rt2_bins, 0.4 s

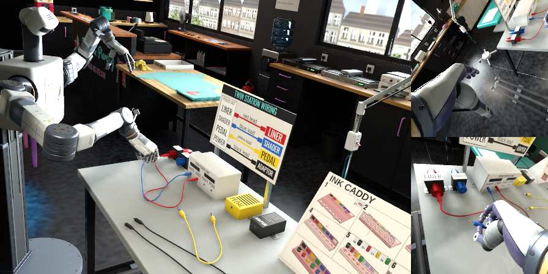R 544 -80 48, -2 26 -97, 98 -18 -6, 0, tips 17 35 105, 19 56 108, 7 45 62, -10 42 56, -22 41 51. L 300 360 322, 0 0 -100, -100 0 0, 96, tips 15 12 123, 21 -106 124, 4 -106 125, -13 -107 122, -28 -104 102. Base. Camera 805 -1512 726, -2 94 -35, 99 6 11

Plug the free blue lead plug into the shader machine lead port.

0 144 137 127 130 131 70 254 128 128 128 128 128 128 128 128 128 128 128 128 128 128 128 128 128 128 128 128 128 0 128 128 128 128 128 128 128 128 128 128 128 128 128 128 128 128 128 128
